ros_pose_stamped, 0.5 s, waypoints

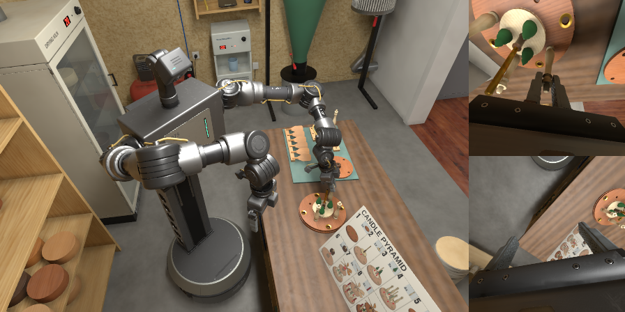R 520 -44 421, 0 0 -100, -26 97 0, 110. L 548 420 132, 33 11 -94, -33 94 -1, 18. Base. Camera 867 -446 1219, -53 47 -71, 72 69 -8
right_pose: {position: {x: 0.5202, y: -0.0445, z: 0.4213}, orientation: {x: 0.129, y: -0.992, z: 0.000, w: 0.000}}
right_gripper: {position: 0.1100}
left_pose: {position: {x: 0.5477, y: 0.4199, z: 0.1317}, orientation: {x: -0.167, y: 0.970, z: 0.026, w: 0.173}}
left_gripper: {position: 0.0176}
base: {forward: 0.0000, left: 0.0000, turn_left: 0.000}

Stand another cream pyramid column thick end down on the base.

right_pose: {position: {x: 0.5201, y: -0.0444, z: 0.4213}, orientation: {x: 0.129, y: -0.992, z: 0.000, w: 0.000}}
left_pose: {position: {x: 0.5476, y: 0.4193, z: 0.1242}, orientation: {x: -0.167, y: 0.970, z: 0.026, w: 0.174}}
left_gripper: {position: 0.0286}
